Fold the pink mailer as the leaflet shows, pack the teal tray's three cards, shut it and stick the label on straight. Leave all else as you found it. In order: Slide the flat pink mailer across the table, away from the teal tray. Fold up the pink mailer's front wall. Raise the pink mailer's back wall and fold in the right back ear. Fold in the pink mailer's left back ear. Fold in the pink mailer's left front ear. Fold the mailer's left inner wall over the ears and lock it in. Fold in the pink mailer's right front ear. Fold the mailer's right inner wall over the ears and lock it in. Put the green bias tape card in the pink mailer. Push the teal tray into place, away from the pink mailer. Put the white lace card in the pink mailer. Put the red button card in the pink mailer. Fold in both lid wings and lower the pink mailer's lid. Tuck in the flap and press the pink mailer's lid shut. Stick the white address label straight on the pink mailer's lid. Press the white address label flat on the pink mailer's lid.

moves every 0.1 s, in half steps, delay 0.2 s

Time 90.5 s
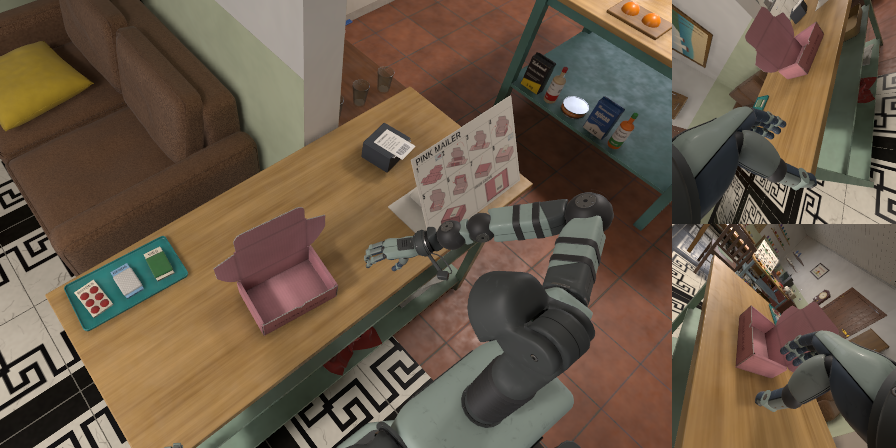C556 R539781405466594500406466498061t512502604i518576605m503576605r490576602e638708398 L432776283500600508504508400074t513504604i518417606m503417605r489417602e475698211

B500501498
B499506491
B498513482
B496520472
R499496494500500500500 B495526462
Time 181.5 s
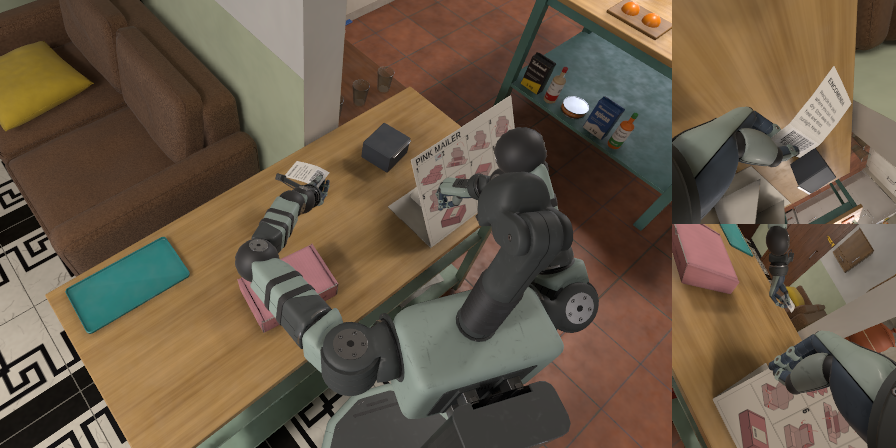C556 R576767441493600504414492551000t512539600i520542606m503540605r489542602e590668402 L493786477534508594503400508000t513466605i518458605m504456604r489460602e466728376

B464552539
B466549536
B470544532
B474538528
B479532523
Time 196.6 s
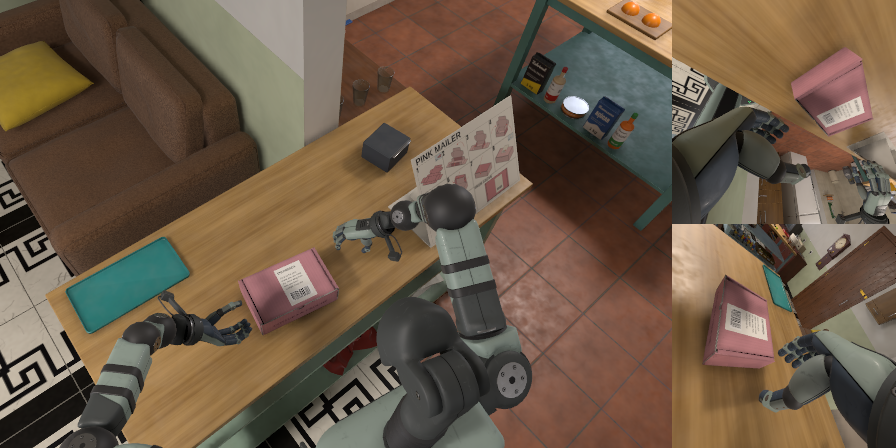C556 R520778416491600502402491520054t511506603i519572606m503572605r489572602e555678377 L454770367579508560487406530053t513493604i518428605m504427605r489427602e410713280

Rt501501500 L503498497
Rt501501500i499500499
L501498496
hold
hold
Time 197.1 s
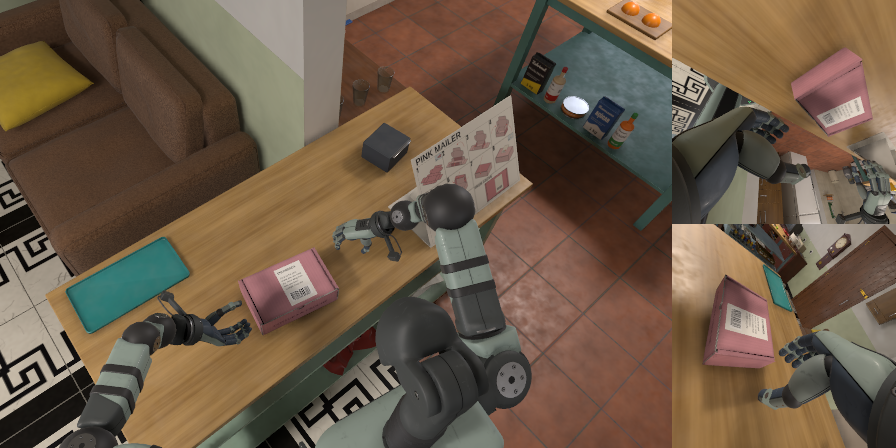C556 R520778416491600502402491520053t512507604i518572606m503572605r489572602e555678377 L454770367579508560487406530053t513493604i518428605m504427605r489427602e410713280

hold
hold
hold
hold
hold
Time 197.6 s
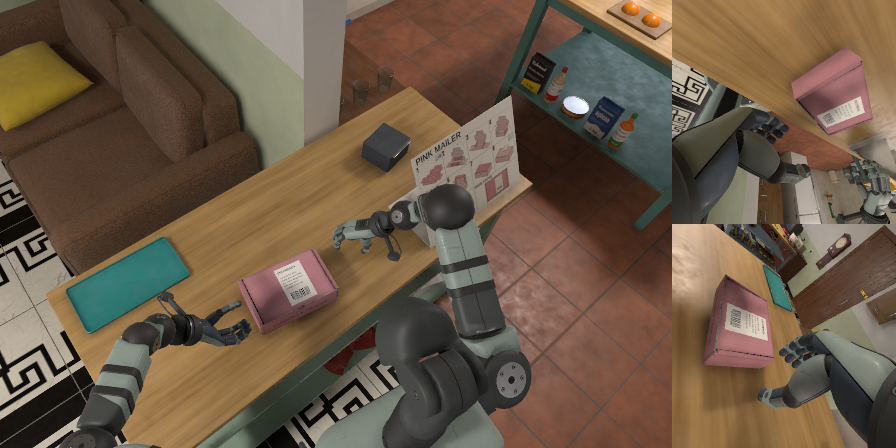C556 R520778416491600502402491520053t512507604i518572605m503572605r489572602e555678377 L453770367579508560487406530053t513493604i518428605m504427605r489427602e410713280

hold
hold
hold
hold
hold
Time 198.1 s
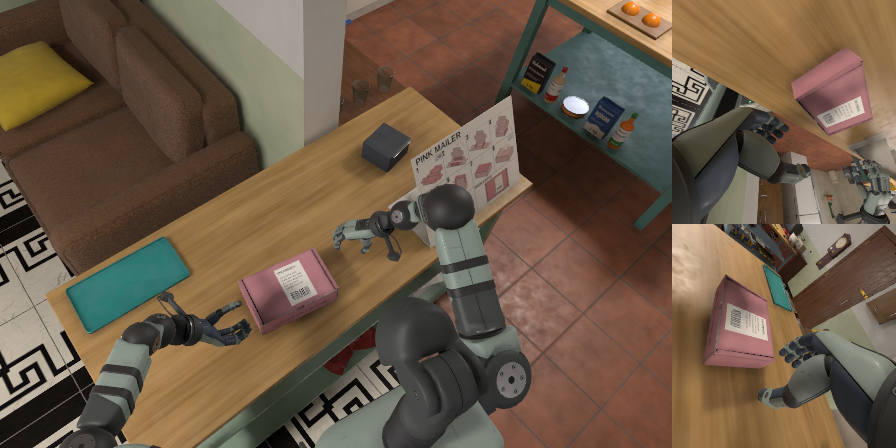C556 R520778416491600502402491520053t512507604i518572605m503572605r489572602e555678377 L453770367579508560487406530053t513493604i518428605m504427605r489427602e410713280

done
